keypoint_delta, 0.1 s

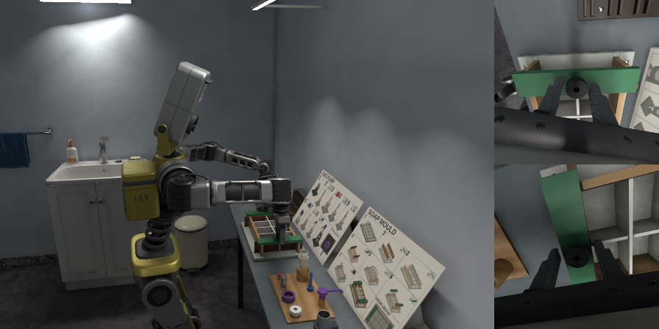R 134 735 1373, 0 100 0, -17 0 98, 50. L 85 723 1648, 0 100 0, 99 0 -10, 39. Base. Camera 1620, 0 29 96, 100 0 0

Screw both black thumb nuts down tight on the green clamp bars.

R500488500504500501496500499 L500500500
